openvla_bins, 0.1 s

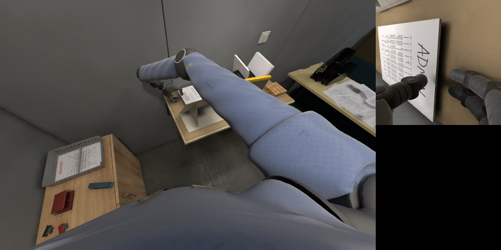R -76 -248 1084, 58 20 79, -70 62 36, 36, tips 0 -30 177, 15 28 178, -15 28 178. Base. Head -5 56. Camera 1730, 0 -55 -83

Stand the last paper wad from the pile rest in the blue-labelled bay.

137 125 130 128 128 128 60 128 128 128 128 128 128 128 128 128 128 128 128 128 128
